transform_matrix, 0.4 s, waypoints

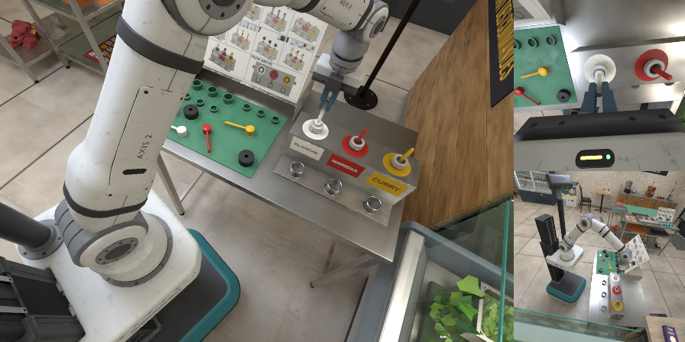R 631 -57 229, 0 -1 -100, 32 -95 1, 8. Base. Camera 124 -259 687, 41 32 -85, 72 -69 9
matrix: 0.947 0.321 0.000 0.631 0.321 -0.947 -0.006 -0.057 -0.002 0.005 -1.000 0.229; gripper: 0.008
base: 0.000 0.000 0.000

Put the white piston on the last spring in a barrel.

matrix: 0.946 0.324 0.002 0.631 0.324 -0.946 -0.005 -0.057 0.001 0.005 -1.000 0.193; gripper: 0.000
